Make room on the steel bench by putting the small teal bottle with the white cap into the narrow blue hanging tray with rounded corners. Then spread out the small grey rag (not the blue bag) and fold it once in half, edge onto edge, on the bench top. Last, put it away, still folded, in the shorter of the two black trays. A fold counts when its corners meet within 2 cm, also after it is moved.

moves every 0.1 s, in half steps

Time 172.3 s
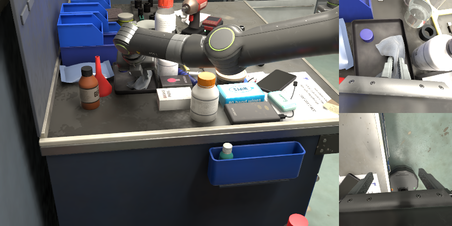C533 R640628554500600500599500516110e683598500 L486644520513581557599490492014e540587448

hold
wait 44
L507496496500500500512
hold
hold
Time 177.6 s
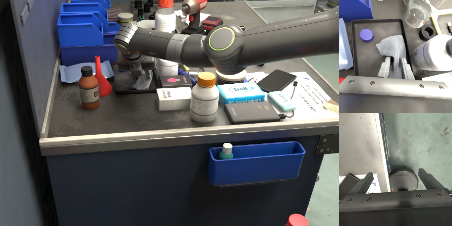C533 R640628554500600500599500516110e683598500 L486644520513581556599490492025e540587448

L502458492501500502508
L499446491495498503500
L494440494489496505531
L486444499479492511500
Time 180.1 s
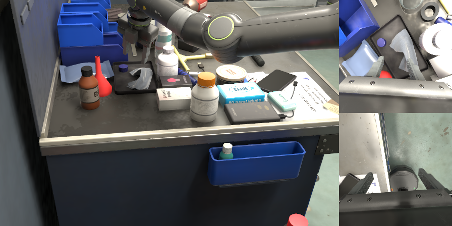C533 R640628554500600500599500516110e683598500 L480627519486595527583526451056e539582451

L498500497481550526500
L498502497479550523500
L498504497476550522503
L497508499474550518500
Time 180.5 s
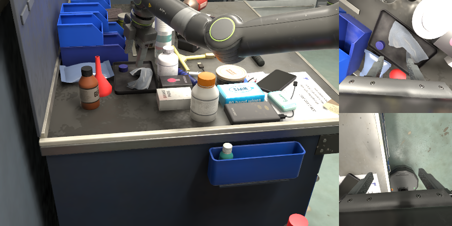C533 R640628554500600500599500516110e683598500 L478629519477596518552528419056e541583454

L497510499472550515500
L497510499471550513500
L494508499471548513500
L496508498473546514500
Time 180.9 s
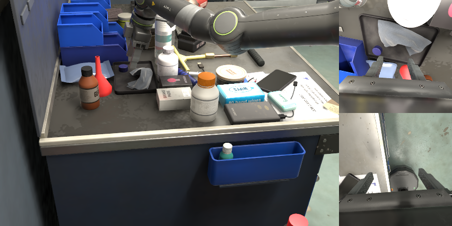C533 R640628554500600500599500516110e683598499 L476631519472596507515511402059e545581464

L499508498477542512500
L501504497485526507500
hold
hold
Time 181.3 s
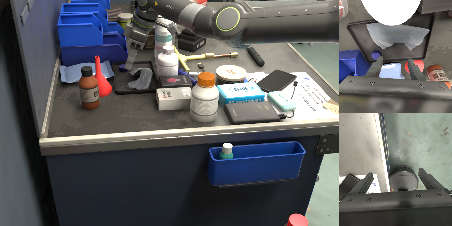C533 R640628554500600500599500516110e683598499 L475633520467595502494500400059e547581467

hold
hold
L506496494
L507496493
hold
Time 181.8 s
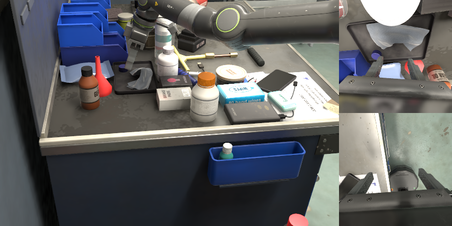C533 R640628554500600500599500516110e683598499 L475633520467595502495500400059e546581467

L506496494
hold
hold
L509506495501502502507
L511518495501504502510
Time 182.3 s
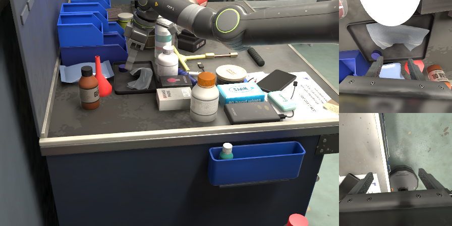C533 R640628554500600500599500516110e683598499 L476634520467594502494500400059e546582466

L511522495
L510520496
L508520498499502503500
L507518496
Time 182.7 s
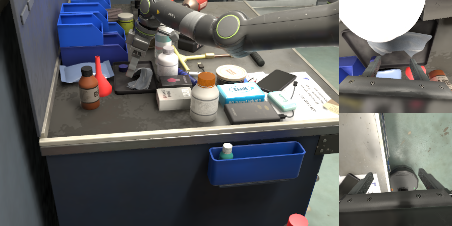C533 R640628554500600500599500516110e683598499 L477639520466594502492500400069e547585465

L507518496
L507520496
L507520496
L507516496
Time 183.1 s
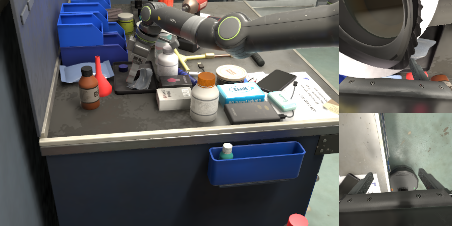C533 R640628554500600500599500516110e683598499 L477645520466594502492500400069e548586467

L507506496
L507502493501500502507
L505502492
L503502493500500500514
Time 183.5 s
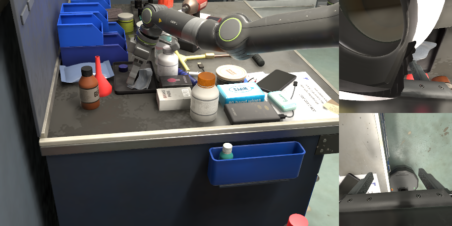C533 R640628554500600500599500516110e683598499 L477645520465594503492500400069e549587466

L501502494
L503502493501502502510
L502502492
R502498496 L501502490499502503507
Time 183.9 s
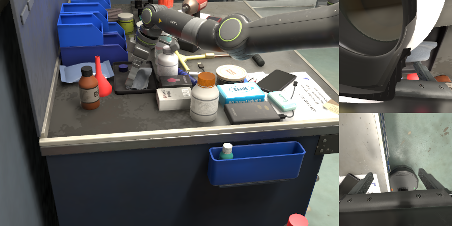C533 R640628554500600500599500516110e683598500 L476645520464593503491500400090e548587466

L500502493
L500502493501502502507
L500502493
L502502492501500502507
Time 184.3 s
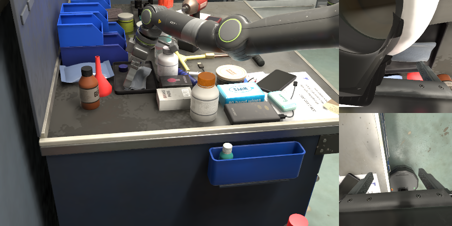C533 R641628554500600500599500516110e683598499 L475645520463593504489500401103e548587466

L502502492499500503500
L502502492499502503500
hold
L503502493
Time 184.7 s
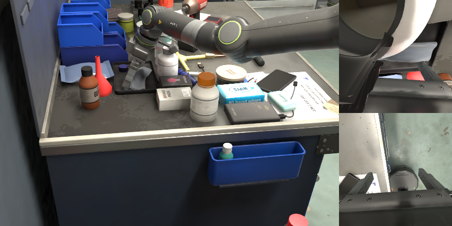C533 R641628554500600500599500516110e683598499 L475645519461592504489500401110e548588465

hold
L503502493
hold
hold
L503488493
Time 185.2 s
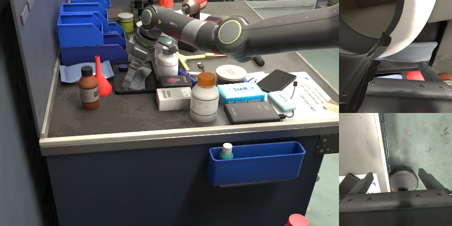C533 R641628554500600500599500516110e683598499 L475645519461592504489500401110e548588465

L505472492
L506460494500498500500
L509454495502496499500
L512446497501492497500
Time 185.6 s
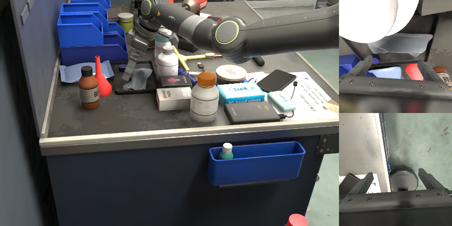C533 R640628554500600500599500516110e683598499 L475637519462592504491500400110e546587462

L516444495500486496500
L517446497500484496500
L514452496500486496500
L510470496501492497500
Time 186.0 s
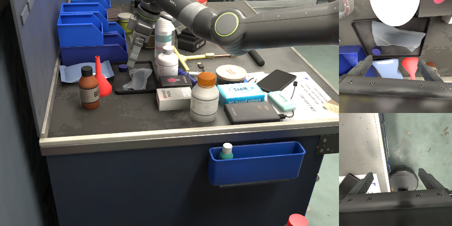C533 R641628554500600500599500516110e683598499 L477627519465594499501500400110e545583464

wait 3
L505496497
hold
L503496498
hold
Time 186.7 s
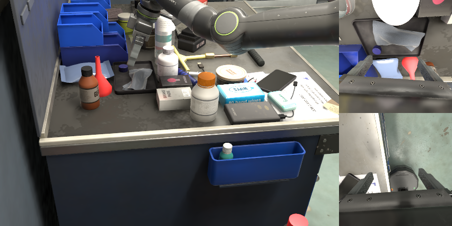C533 R640628554500600500599500516110e683598499 L477626519465594499502500400110e545582464

hold
hold
L510498494515482493483
L516500492529462489463
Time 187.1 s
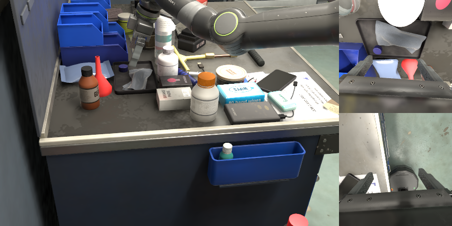C533 R640628555500600500599500516110e683598499 L478626519468595503511507401110e545582463

L517500490535456488500
L517500490537454487460
L516502492537452484460
L516502492535452481460
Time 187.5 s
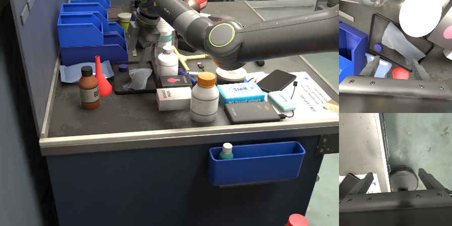C533 R640628554500600500599500516110e683598499 L481627518474595517543527414076e540586450

L516504492533452477464
L515508491531454474466
L513510490529454471500
L514512492527454467484
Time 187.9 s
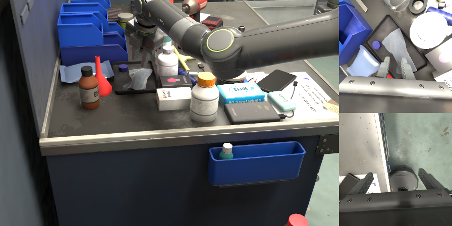C533 R640628554500600500599500516110e683598499 L484630516485593533579532447021e538586441

L512512493526456465500
L511514491524458462492
L511516491523460460500
L512516493522462463500
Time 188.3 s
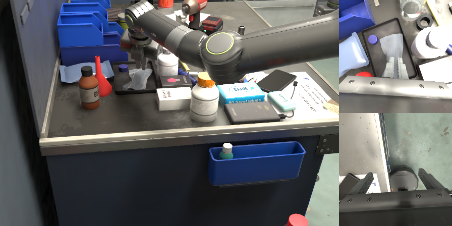C533 R640628554500600500599500516110e683598500 L486634515499588547597512481007e537586435

L509524492516472473500
L506530494509482485500
L506532499505492492500
L503528498501498497503
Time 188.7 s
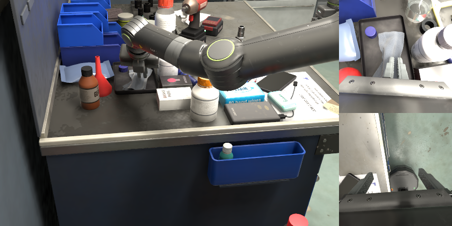C533 R640628554500600500599500516110e683598500 L486641515502585553600502493007e538589434

L503526498500500500503
L505522497501500502503
L505512497501500502497
L502502496500500500506
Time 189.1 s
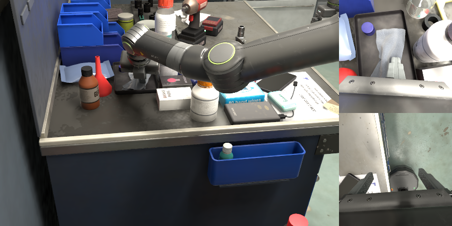C533 R641628554500600500599500516110e683598500 L486645515502584553600502493000e539592435

L498498497
L496498498500500500522
L494498499
L494498499498500501531
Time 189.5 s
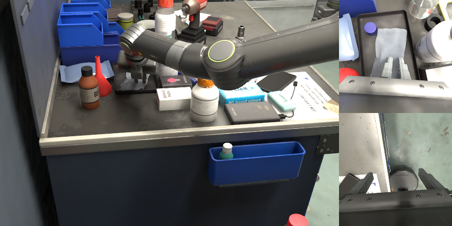C533 R640628554500600500599500516110e683598500 L484645515502585553600502493021e539591437

L494498499
L494498499500500500512
L493498497
L493498497501500502509
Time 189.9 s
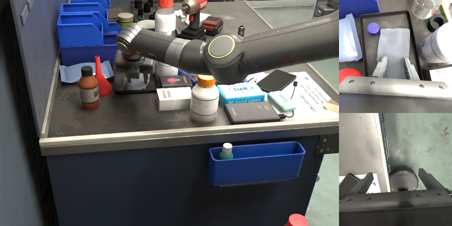C533 R641628554500600500599500516110e683598500 L482645515503585553600502493047e539590441

L492498498
L493498497500500500509
L493498497
L496498498
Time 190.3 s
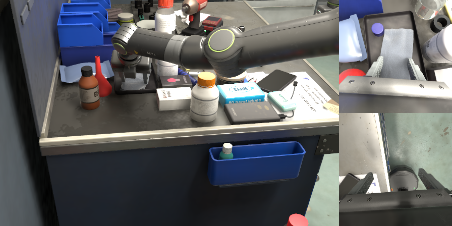C533 R640628554500600500599500516110e683598500 L480645515503584553600501493058e539587445

L499498498
hold
hold
L507494496
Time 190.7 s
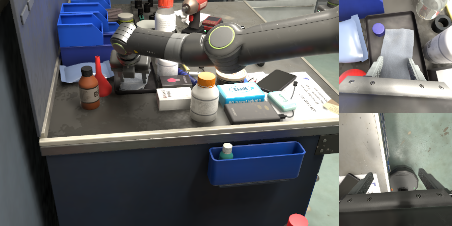C533 R640628554500600500599500516110e683598500 L479645515503585553600501493058e540586448

L507478496
L506456494498498501507
L511434491488494500500
L519424488480490498512
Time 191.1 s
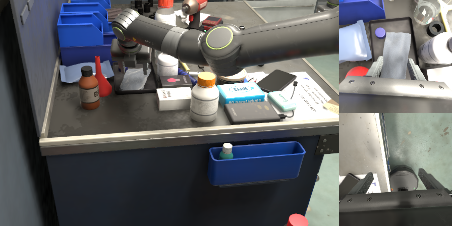C533 R640628554500600500599500516110e683598499 L480635515501588548600501496065e538585442

L519430488478488499500
L517448490480490498500
L510470494
L505488497497498499500
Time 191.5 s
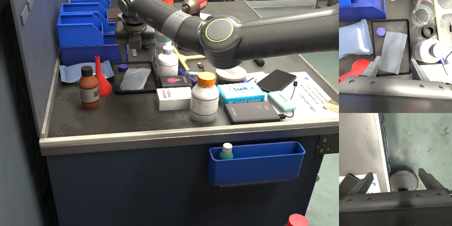C533 R641628554500600500599500516110e683598500 L482626513500593538600500502070e536581442

hold
hold
L506490475497496499504
L507482454493492500510
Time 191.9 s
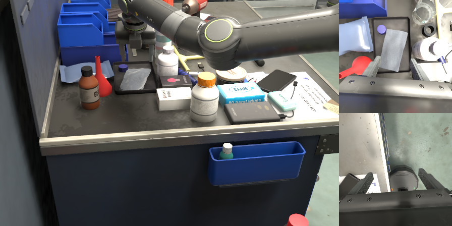C533 R640628555500600500599500516110e683598499 L483625510499593536600499504070e536580440

L506476433490488499500
L506472419487484498516
L506468414486484499500
L506468419487484498506
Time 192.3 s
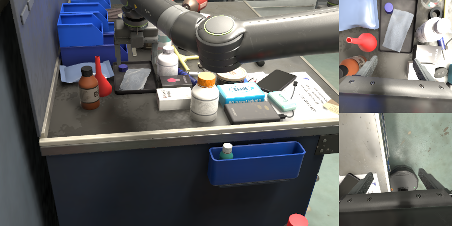C533 R640628554500600500599500516110e683598499 L483620496496596527599500514086e532574424

L507474432490486499500
L506482449492490498500
L505488471
hold
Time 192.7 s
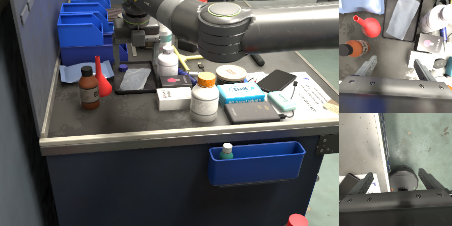C533 R641628554500600500599500516110e683598500 L484616485495598521598500522090e531564415

L502498496498500501500
hold
hold
hold
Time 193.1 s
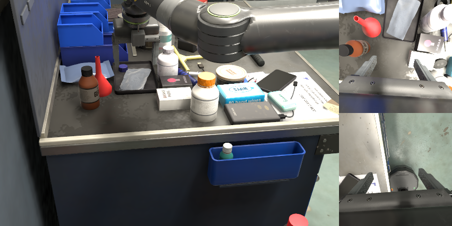C533 R640628554500600500599500516110e683598500 L484616485495598520598500522090e531565415

hold
L504498495
hold
L504498495
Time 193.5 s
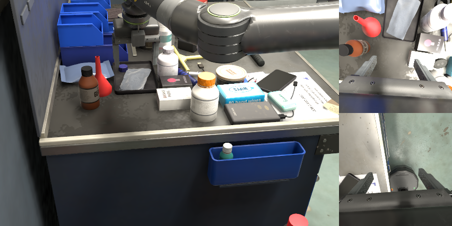C533 R640628554500600500599500516110e683598500 L484616485495598520598500522090e531565415

hold
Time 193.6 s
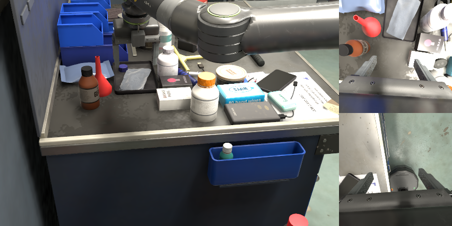C533 R640628554500600500599500516110e683598500 L484616485495598520598500522090e531564415

hold
hold
hold
hold
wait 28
done
